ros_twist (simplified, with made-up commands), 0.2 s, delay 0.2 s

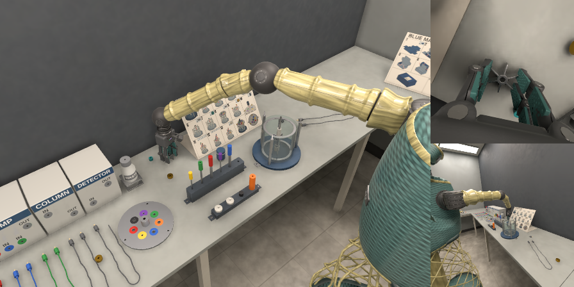R 999 -285 19, 0 0 -100, 25 97 0, 47. Base. Camera 408 684 1112, 25 -69 -68, -95 -31 -3

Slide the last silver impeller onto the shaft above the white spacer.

twist: {linear: {x: -0.026, y: -0.010, z: 0.174}, angular: {x: 0.01, y: 0.00, z: -0.13}}
gripper: {position: 0.037}
cmd_vel: {linear: {x: 0.000, y: 0.000}, angular: {z: 0.00}}
